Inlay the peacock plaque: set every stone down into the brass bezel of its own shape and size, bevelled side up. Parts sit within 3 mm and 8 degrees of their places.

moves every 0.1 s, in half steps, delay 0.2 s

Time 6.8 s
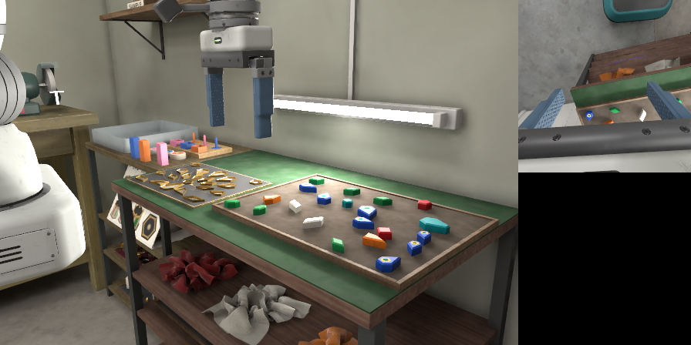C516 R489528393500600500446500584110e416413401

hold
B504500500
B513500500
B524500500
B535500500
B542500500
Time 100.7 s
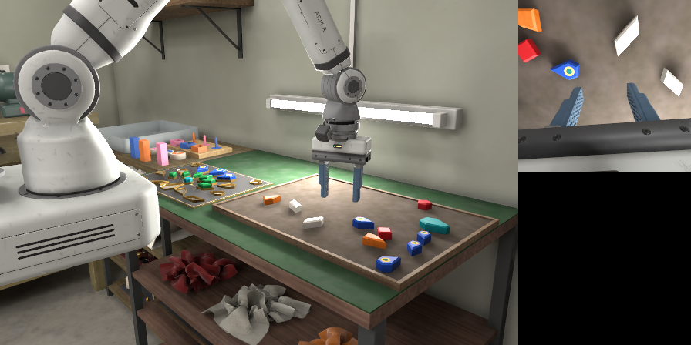C516 R540577459500600501414499551058e489442444

R527516465500518500500
R513514484500512500500
hold
hold
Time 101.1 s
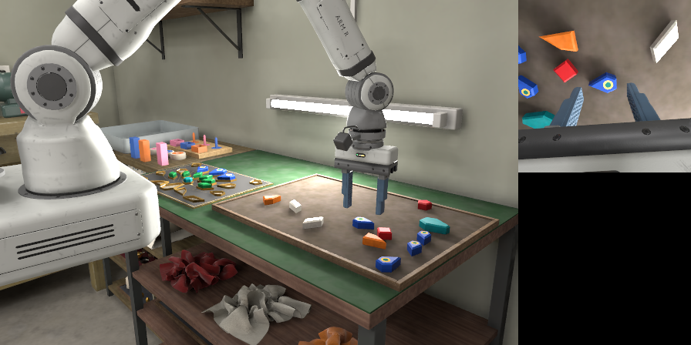C516 R548580449499600500422499562058e495446437

R500500500
hold
R500500500
hold
R498506501
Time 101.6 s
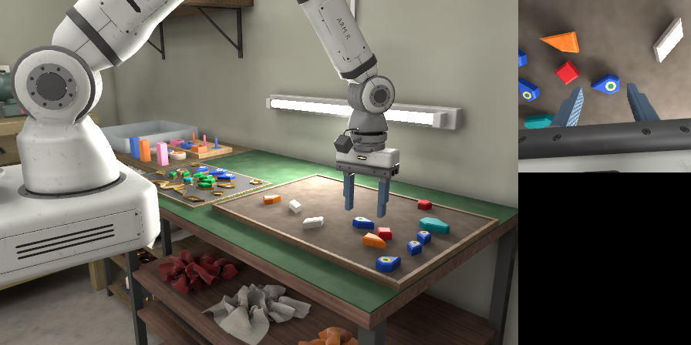C516 R549581449499600500423499563058e496447437

R500522500
R500532500499500498500
R500530500
R498518501
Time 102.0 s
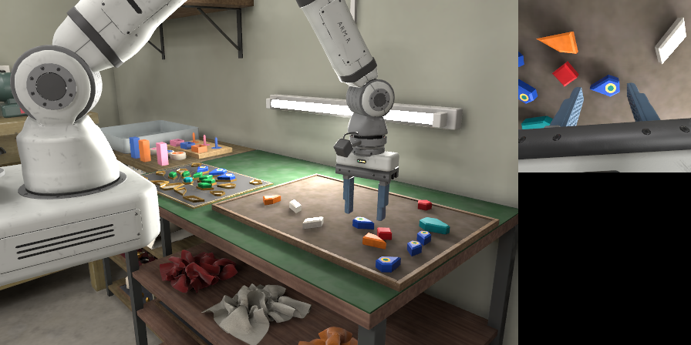C516 R549583449499600500423499563058e497448437

hold
hold
R500500500500500500474
hold
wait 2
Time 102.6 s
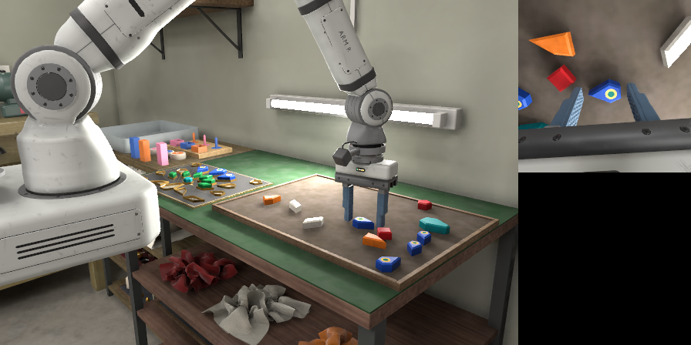C516 R549586449500600500423500563058e499450438

hold
hold
R499498498
R499486498
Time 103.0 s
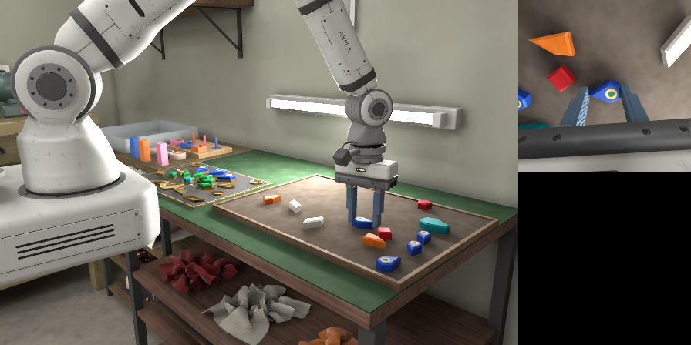C516 R549587449500600500423500563041e499450438

R497472502
R482460520500504500500
R462458541500508500500
R442466564500514500500
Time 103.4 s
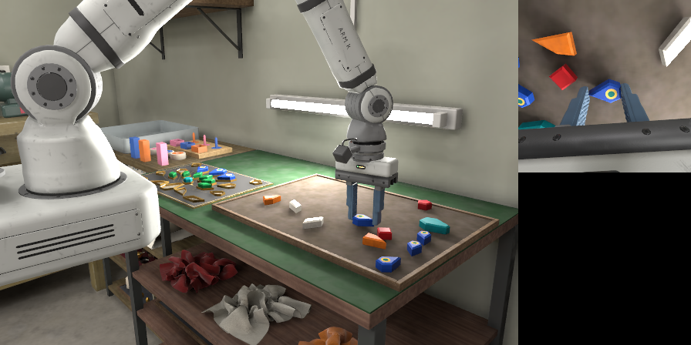C516 R548584449500600500423500563041e497449438

R427478580501516502500
R418490589501516502500
R416496590501516502500
R415498591500518500500
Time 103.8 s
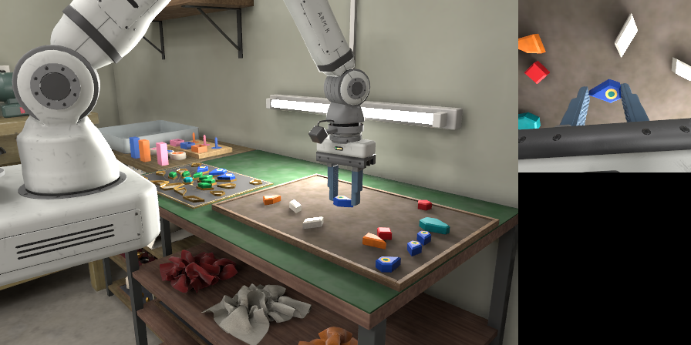C516 R538578460500600500428500569041e489442444

R417500591500518500500
R417500591501518502500
R416500590501518502500
R416498590503518501500
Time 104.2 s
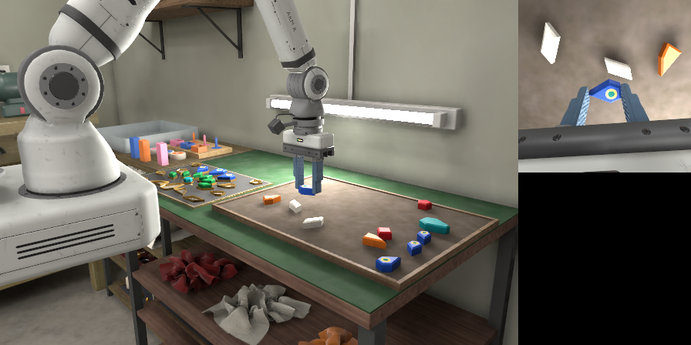C516 R522577478500600499437501578041e480438455

R415500591502516499500
R417500591501516502500
R417500591501518502500
R417498591501518502500
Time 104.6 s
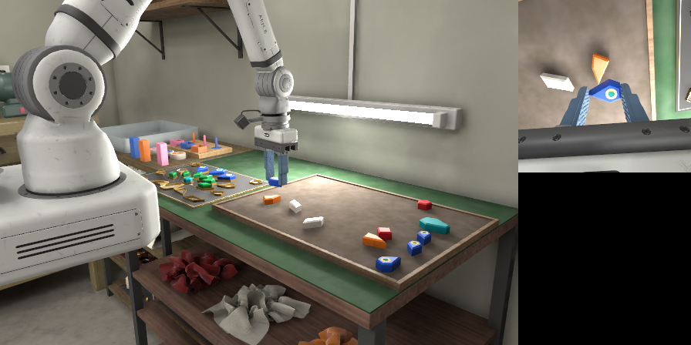C516 R505577496501600500447501585041e471437466

R415498591500518500500
R415500591500516500500
R416500590501516502500
R416500590501518502500
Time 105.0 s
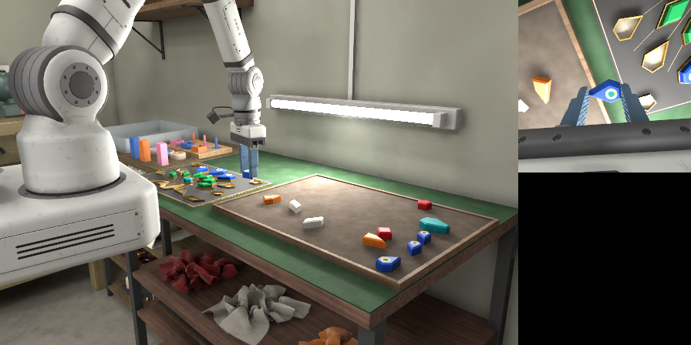C516 R489577514500600499458501591041e461438476

R416498590501518502500
R416498590503518501500
R416500590501516502500
R416500590500518500500
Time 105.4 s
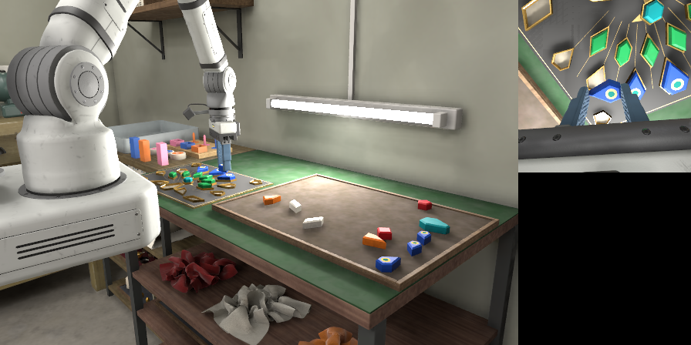C516 R472577532500600499469501595041e450441486

R416500590500518500500
R417500587502518499500
R418504586501516502500
R427510577501516502500
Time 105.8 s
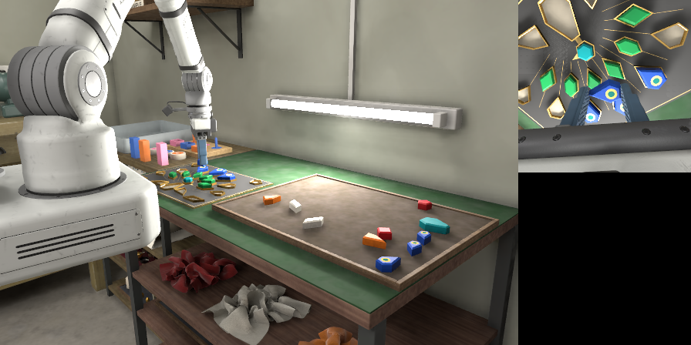C516 R455577550500600499481501598041e440446494

R441516565501516502500
R462522541503514501500
R480522521500510500500
R493516507500506500500
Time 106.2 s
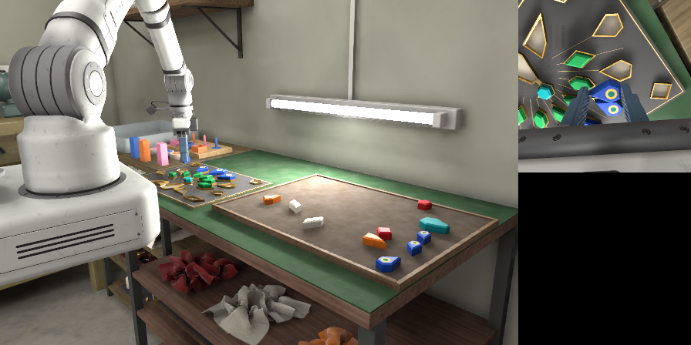C516 R441579566500600499492501600041e432454502

hold
hold
R500498500
hold
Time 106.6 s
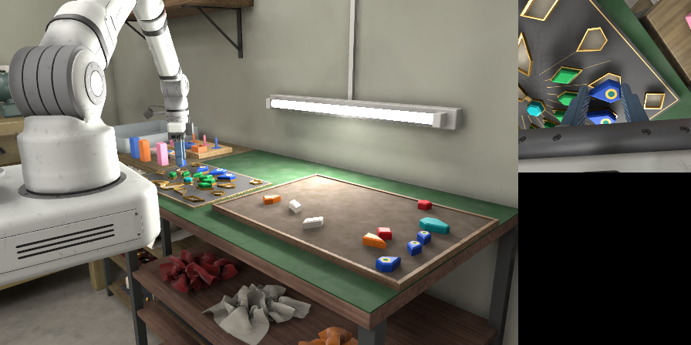C516 R438582569500600499497501600041e430458504

R500504500
R501514502500498500500
R501520502
R501522502
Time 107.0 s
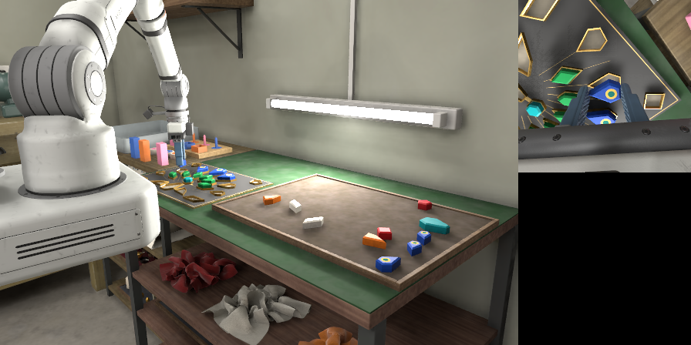C516 R438583569500600499497501600041e430458504

R502518499
R500516500
R500512500
R500508500
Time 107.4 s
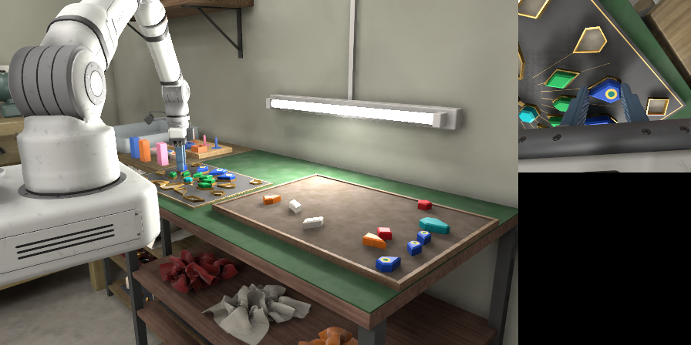C516 R438587569500600499496501600041e431461506

hold
hold
R500502500500500500510
hold
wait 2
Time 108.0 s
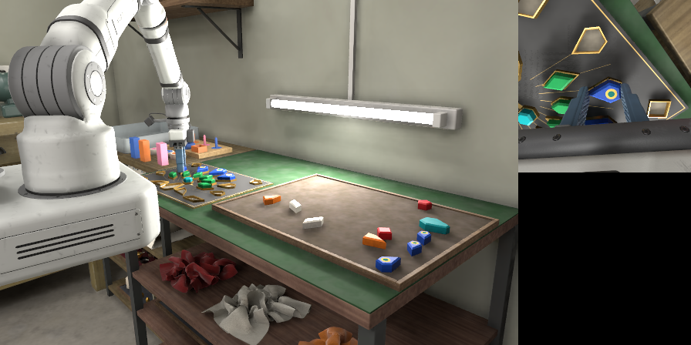C516 R438588569500600499496501600041e431462506

hold
hold
R500492500
R500480500
R508464490502502499500
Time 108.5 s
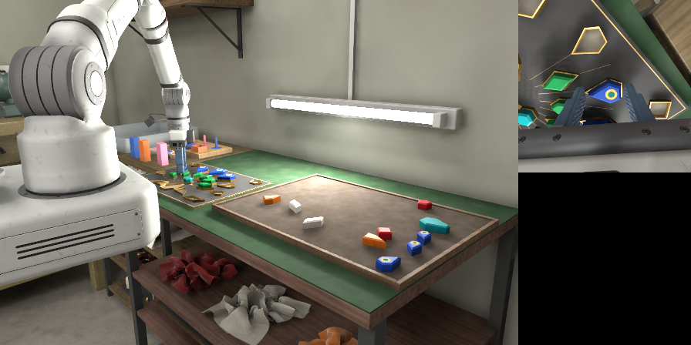C516 R438588569500600499496501600051e431462507

R519454472502506499500
R537452448501512502500
R551462423501518502500
R563478408500522500505
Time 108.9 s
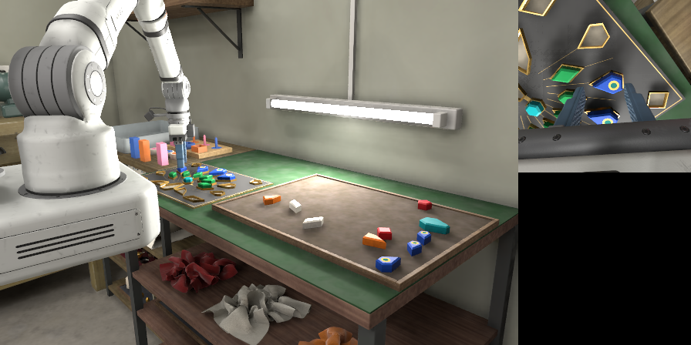C516 R440582567500600500498500600051e431456503

R568490402499522498500
R568498402497522499500
R568500402498522501500
R567500400500522500500
